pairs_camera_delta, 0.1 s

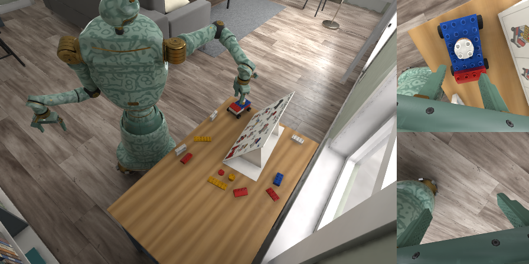R -838 -16 1319, -6 64 77, -99 7 -13, 110. L 234 -197 1327, -6 63 78, 27 76 -59, 55. Base. Camera 1741, 6 -63 -78

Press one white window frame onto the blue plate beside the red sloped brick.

R: position x=+0 y=+0 z=+0 | L: position x=-48 y=+22 z=-11 rotation rx=-1.0 ry=+10.7 rz=+13.2 grip=+22 | base forward=+0 left=+0 turn_left=+0.0
